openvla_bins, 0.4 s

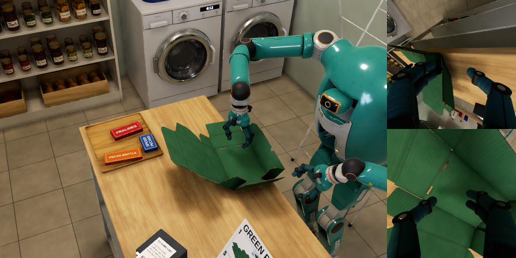R 177 45 1661, 2 79 61, 82 35 -47, 56, tips 0 -37 146, 12 36 147, -12 36 147. L 375 198 1469, -53 31 79, -3 92 -38, 59, tips 0 39 146, 12 -37 147, -12 -37 147. Base. Camera 2044, 0 -76 -65

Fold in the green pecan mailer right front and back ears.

142 76 140 87 191 154 83 128 133 128 128 123 128 128 123 128 96 77 137 96 157 66 122 128 128 128 128 128 128 128 128 128 128 128 128
